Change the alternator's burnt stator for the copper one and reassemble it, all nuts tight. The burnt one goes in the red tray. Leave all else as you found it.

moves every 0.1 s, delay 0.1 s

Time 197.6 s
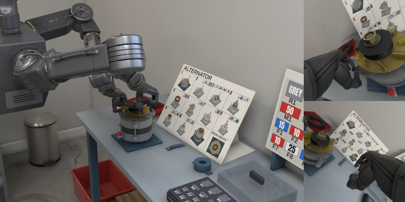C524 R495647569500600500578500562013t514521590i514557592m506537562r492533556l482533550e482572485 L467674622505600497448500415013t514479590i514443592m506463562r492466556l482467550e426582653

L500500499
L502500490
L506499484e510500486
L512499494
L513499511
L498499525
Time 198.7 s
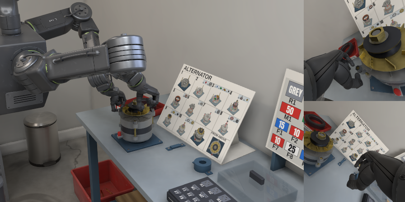C524 R496647569500600500578500562013t514521590i514557592m506537562r492533556l482533550e482572485 L464674624505600497448500415013t515479591i514443592m506463562r492466556l482467550e424581655

L529500491
L526499508t501500500
L503499523
L479499525
L468499510
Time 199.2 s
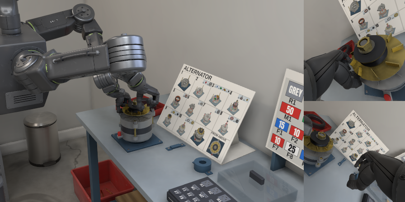C524 R496647569500600501578500562013t514521590i514557592m506537562r492533556l482533550e482572485 L471674621504600497448500415012t514478591i514443592m506463562r492466556l482467550e427582652

L471500493e499499501
L491499488t497498499
L510500491
L516499497
hold
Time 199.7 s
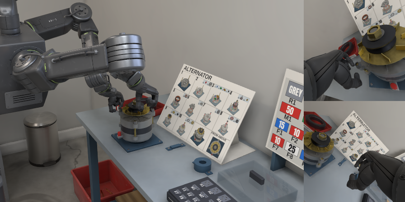C524 R495647570500600500578500562013t514521590i514557592m506537562r492533556l482533550e482572485 L464674622505600497448500415012t514478590i514443592m506463562r492466556l482467550e425581654

hold
hold
hold
L499500500
L500500500500501500500
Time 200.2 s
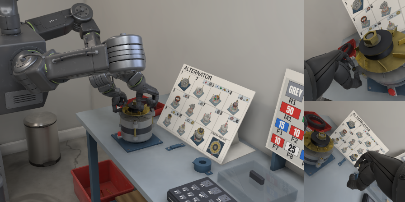C524 R495647569500600500578500562013t514521590i514557592m506537562r492533556l482533550e482572485 L467674622505600497448500415012t514478590i514443592m506463562r492466556l482467550e426581653

L500501500500503500500
L499501500500504500500
hold
L498500500500502500500
hold
